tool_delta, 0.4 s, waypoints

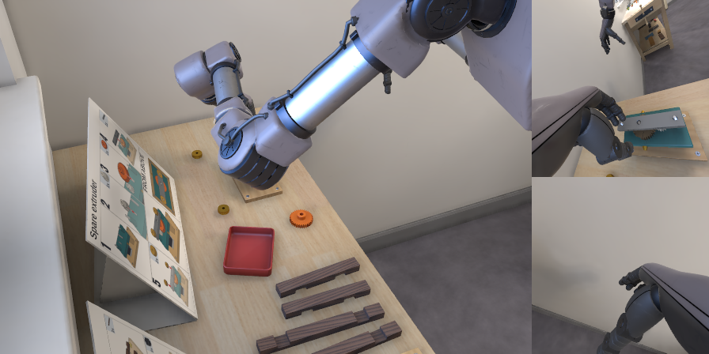R 316 747 1295, 0 100 0, -20 0 98, 96, tips 15 -12 123, 26 105 124, 5 106 125, -16 106 122, -40 102 103. L -65 739 1030, -1 100 1, -65 0 -76, 37, tips 15 -21 124, 23 -72 125, 5 -72 125, -11 -40 66, -27 -38 59. Base. Camera 1720, 0 65 76, 100 0 0

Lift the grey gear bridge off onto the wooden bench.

R500500500 L539494520501502555501t500500500i500500500m500499500r500500500l500500500 B500500500
